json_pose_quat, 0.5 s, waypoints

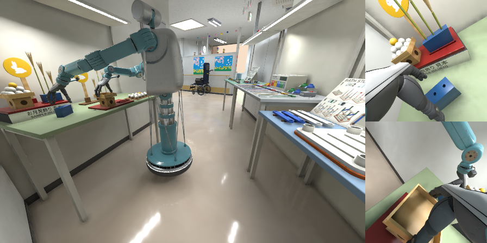R 504 37 850, -1 3 -100, 33 94 2, 96, tips 16 -20 119, 21 113 120, 4 111 123. L 702 243 839, 0 -1 -100, -99 -15 0, 95, tips 15 9 124, 21 -99 126, 4 -103 126. Base. Camera -155 1148 1036, 1 -93 -37, -100 -1 -1
{"right": {"position": [0.504, 0.037, 0.850], "rotation": [0.005, -0.170, -0.985, -0.013], "gripper": 0.096, "thumb": [0.016, -0.020, 0.119], "index": [0.021, 0.113, 0.120], "middle": [0.004, 0.111, 0.123]}, "left": {"position": [0.702, 0.243, 0.839], "rotation": [0.001, 0.758, -0.652, 0.002], "gripper": 0.095, "thumb": [0.015, 0.009, 0.124], "index": [0.021, -0.099, 0.126], "middle": [0.004, -0.103, 0.126]}, "base": [0.000, 0.000, 0.000]}

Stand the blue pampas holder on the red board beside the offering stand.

{"right": {"position": [0.504, 0.037, 0.854], "rotation": [0.005, -0.170, -0.985, -0.012], "thumb": [0.015, -0.002, 0.124], "index": [0.020, 0.096, 0.125], "middle": [0.004, 0.100, 0.125]}, "left": {"gripper": 0.096, "thumb": [0.015, 0.008, 0.125], "index": [0.021, -0.103, 0.125], "middle": [0.004, -0.104, 0.126]}}
